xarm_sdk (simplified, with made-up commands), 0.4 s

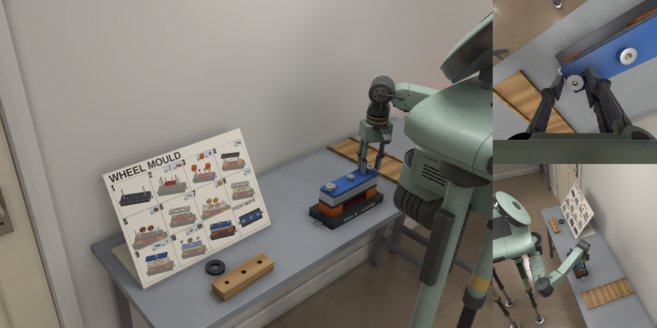R 523 -189 126, 0 0 -100, 48 88 0, 38. Base. Camera -223 896 865, 67 -54 -50, -62 -78 0
arm.set_servo_cartesian([523.0, -189.0, 125.9, 179.9, -0.1, 151.1])
arm.set_gripper_position(272)
base.move(0.0, 0.0, 0.0)

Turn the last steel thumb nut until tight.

arm.set_servo_cartesian([523.5, -189.2, 126.4, 179.8, -0.1, 183.6])
arm.set_gripper_position(3)
base.move(0.1, 0.0, 0.0)
